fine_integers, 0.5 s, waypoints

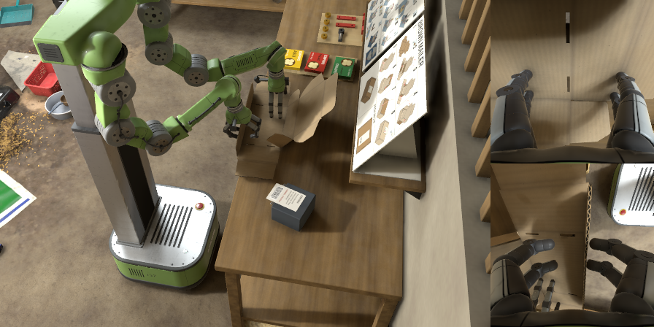R 403 85 847, 20 8 -98, -98 -1 -20, 46, tips 19 -31 131, 18 31 130, -18 29 131, -18 -31 131. L 492 311 817, 7 -1 -100, -2 100 -1, 126, tips 19 74 147, 18 -70 148, -18 -74 147, -18 74 146. Base. Camera 741 -1252 2286, -16 63 -76, 98 21 -4
40280,8538,84733,-21005,20661,-1279,4634,1886,-3099,13068,1842,3135,13024,-1842,2874,13067,-1842,-3091,13112,49201,31133,81706,-311,30711,-151,12610,1856,7431,14722,1842,-6960,14802,-1842,-7422,14655,-1842,7422,14630,0,0,0

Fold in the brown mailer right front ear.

41615,1067,81339,-21224,20813,2356,4593,1886,-3093,13067,1842,3142,13015,-1842,3071,13055,-1842,-3072,13105,48745,31187,80263,-163,30754,-32,11316,1862,7269,14701,1842,-6125,15092,-1842,-7400,14665,-1842,7407,14638,0,0,0
